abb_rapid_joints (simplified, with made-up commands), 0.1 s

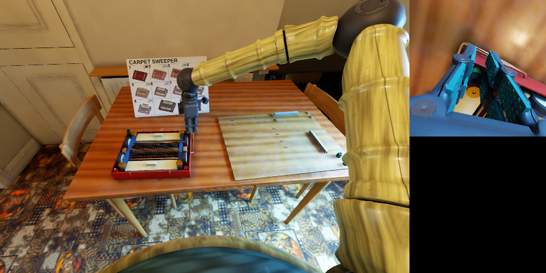R joints 118 26 54 103 -68 -63 -29, 725 -38 853, 1 2 -100, -100 -6 -1, 17. Torso joints 523. Base. Head -8 44. Camera 129 -13 1375, 71 -11 -70, -15 -99 0
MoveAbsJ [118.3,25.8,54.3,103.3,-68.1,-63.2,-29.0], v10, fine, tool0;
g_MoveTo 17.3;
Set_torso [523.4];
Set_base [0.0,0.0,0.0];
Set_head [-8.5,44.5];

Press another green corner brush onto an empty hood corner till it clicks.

MoveAbsJ [117.1,25.5,54.2,103.0,-69.2,-63.2,-28.4], v80, fine, tool0;
g_MoveTo 0.2;
Set_torso [522.4];
Set_base [0.1,0.0,0.0];
